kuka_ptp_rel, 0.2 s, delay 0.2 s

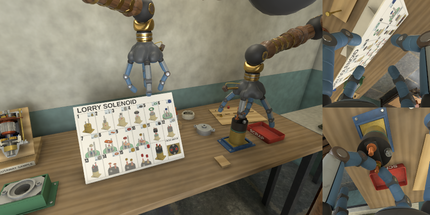R joints 34 77 -115 132 -117 81 -17, 405 -46 149, 0 0 -100, 50 -87 0, 10, tips 0 -14 163, 117 0 176, 3 15 163, -116 0 177. L joints 78 98 -99 129 -90 78 -49, 504 384 319, 0 0 -100, -17 -99 0, 83, tips 0 51 179, 52 0 179, 0 -51 178, -52 0 179. Torso joints 456. Base. Camera -191 553 569, 86 -28 -43, -32 -95 -3

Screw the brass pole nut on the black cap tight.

R: GRIP(9.3)
R: SET_thumb({thumb_x 0.0, thumb_y -8.6, thumb_z 6.1})
R: SET_middle({middle_x 1.4, middle_y 13.5, middle_z 9.6})
L: GRIP(83.3)
